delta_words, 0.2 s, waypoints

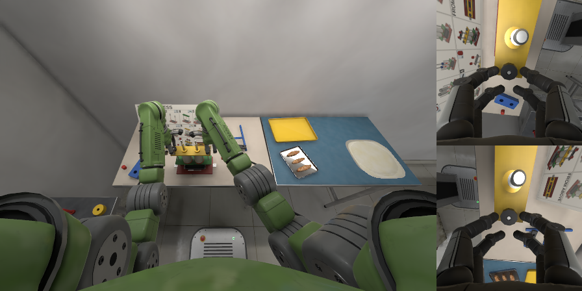R -39 635 415, 0 100 0, -13 0 99, 34, tips 18 -25 147, 18 25 147, -18 15 144, -18 -16 144. L -248 634 409, 0 100 0, 14 0 -99, 34, tips 19 25 146, 18 -25 146, -18 -15 144, -18 15 143. Base. Camera 1674, 0 83 56, 100 0 0

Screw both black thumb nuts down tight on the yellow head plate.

R left 8 away 12 ccw 48 close 8t500505500i500495500m500504503r500496503 L right 8 near 12 ccw 48 close 7t500495500i500504500m500496503r500505503 B500500500
